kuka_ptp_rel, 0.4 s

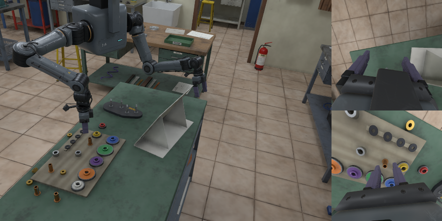R joints 84 83 -107 115 -69 -10 68, 338 -444 115, 0 0 -100, -79 61 0, 34. L joints 24 0 10 92 -6 -96 -4, 609 310 153, 34 0 -94, 0 -100 0, 94. Torso joints 538. Base. Camera 1351 -1175 1031, -48 70 -54, 79 61 8

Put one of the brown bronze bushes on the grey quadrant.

R: PTP_REL {A1 -1.16, A2 -1.13, A3 1.16, A4 -0.79, A5 -0.14, A6 0.17, A7 -32.33}
